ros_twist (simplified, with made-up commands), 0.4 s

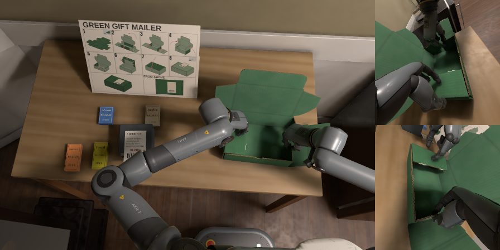R 477 -138 58, -11 -12 -99, 72 68 -16, 0, tips 16 40 123, 24 51 123, 6 45 64, -14 43 56. L 509 78 97, -6 14 -99, -34 93 15, 24, tips 17 -18 124, 26 -74 125, 6 -44 69, -13 -41 61. Base. Camera 124 204 1213, 35 2 -94, 3 -100 -2

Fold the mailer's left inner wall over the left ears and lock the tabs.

right_twist: {linear: {x: 0.002, y: -0.008, z: 0.000}, angular: {x: 0.00, y: 0.00, z: -0.08}}
right_gripper: {position: 0.000}
right_thumb: {thumb_x: 0.000, thumb_y: 0.000, thumb_z: 0.000}
right_index: {index_x: 0.000, index_y: 0.000, index_z: 0.000}
right_middle: {middle_x: 0.000, middle_y: 0.000, middle_z: 0.000}
right_ring: {ring_x: 0.000, ring_y: 0.000, ring_z: 0.000}
left_twist: {linear: {x: 0.015, y: 0.056, z: 0.017}, angular: {x: -0.32, y: 0.49, z: 0.70}}
left_gripper: {position: 0.049}
left_thumb: {thumb_x: -0.001, thumb_y: 0.011, thumb_z: 0.000}
left_index: {index_x: 0.000, index_y: -0.009, index_z: -0.001}
left_middle: {middle_x: 0.000, middle_y: 0.000, middle_z: 0.007}
left_ring: {ring_x: 0.000, ring_y: 0.001, ring_z: 0.009}
cmd_vel: {linear: {x: 0.000, y: 0.000}, angular: {z: 0.000}}
